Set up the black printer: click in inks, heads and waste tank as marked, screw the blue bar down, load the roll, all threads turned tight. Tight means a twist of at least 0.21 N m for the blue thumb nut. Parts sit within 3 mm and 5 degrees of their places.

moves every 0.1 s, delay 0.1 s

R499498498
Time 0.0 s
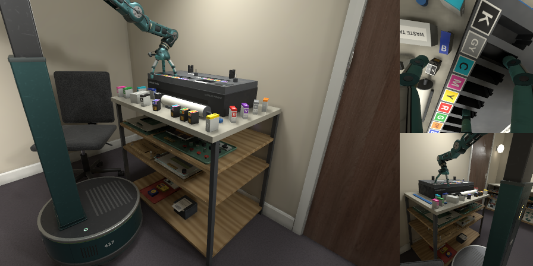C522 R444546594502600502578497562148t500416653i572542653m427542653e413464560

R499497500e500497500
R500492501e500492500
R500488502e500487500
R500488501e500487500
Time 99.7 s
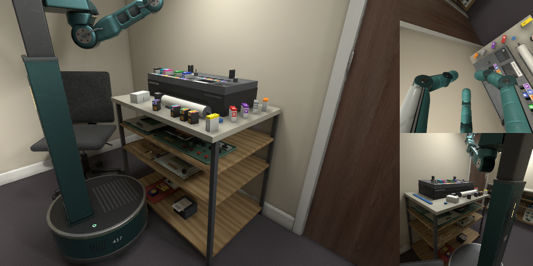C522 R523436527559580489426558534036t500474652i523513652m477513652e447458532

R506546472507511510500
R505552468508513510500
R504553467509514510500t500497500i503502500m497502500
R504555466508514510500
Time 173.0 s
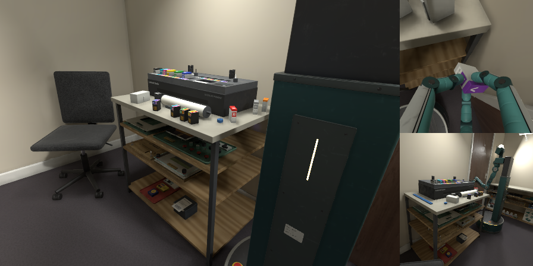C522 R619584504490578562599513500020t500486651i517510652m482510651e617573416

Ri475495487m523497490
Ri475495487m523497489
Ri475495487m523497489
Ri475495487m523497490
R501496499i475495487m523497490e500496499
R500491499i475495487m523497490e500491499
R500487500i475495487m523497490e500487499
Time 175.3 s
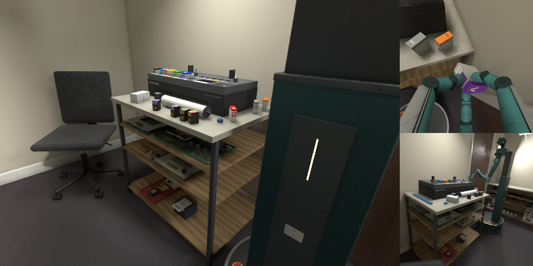C522 R620545504490578562599513500020t500486651i517510652m482510651e618536417

R500478500i475495487m523497489e500478499
R500477500i475495487m523497489e500478500
R500478500i475495487m523497489e500478499
R500478500i475495487m523497490e500478499
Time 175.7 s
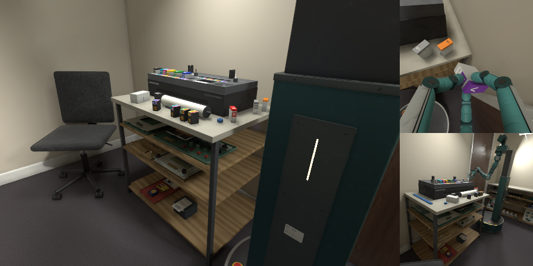C522 R620535504490578562599513500020t500486651i517510652m482510651e618527417

R500477499i475495487m523497490e500478499
R500477499i475495487m523497490e500478500
R500477500i475495487m523497490e500478500
R500479500i475495487m523497490e500478500
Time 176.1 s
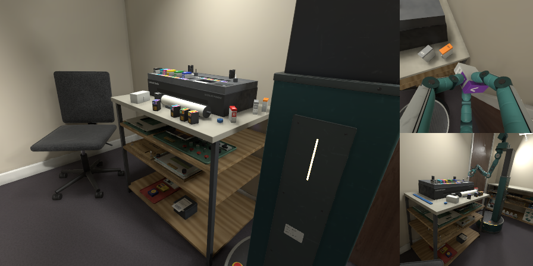C522 R620527504490578562599513500020t500486651i517510652m482510651e618518417

R500478500i475495487m523497489e500478500
R500477500t499505497i475495487m523497489e500478500
R500477500i475495487m523497490e500478500
R500478500i475495487m523497490e500478499
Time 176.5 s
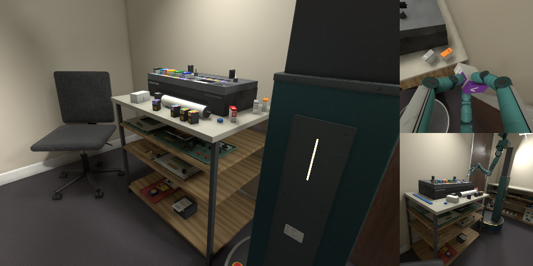C522 R620518504490578562599513500020t500486650i517510652m482510651e618508417

R500479500i475495487m522497490e500478499
R500479500i475495487m522497490e500478499
R500480499i475494487m523497490e500479498
R500484499i475494487m523497490e499480497
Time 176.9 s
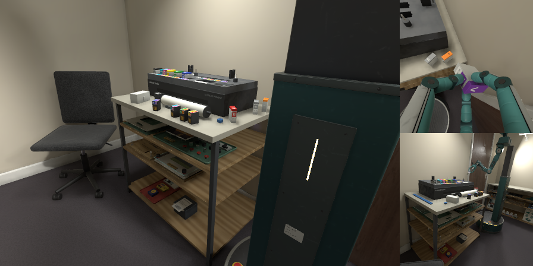C522 R619509504490578562599513500020t500486650i517510652m482510651e617499417

R500488500i475494487m523497490e499485498
R500492500i475494487m522497490e500491499
Ri475494487m522497490
Ri475494487m523497490
